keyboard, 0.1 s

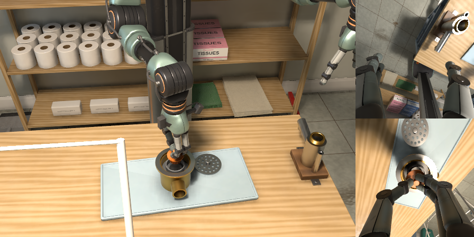R -13 728 695, 0 100 0, 54 0 -84, 2, tips 0 -10 146, 12 8 146, -12 9 147. L 480 620 902, 0 100 0, -86 0 -51, 126, tips 0 75 145, 12 -74 147, -12 -74 147. Camera 861, 0 66 75, 100 1 0

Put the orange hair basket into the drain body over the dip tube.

R> f1 s1 x2
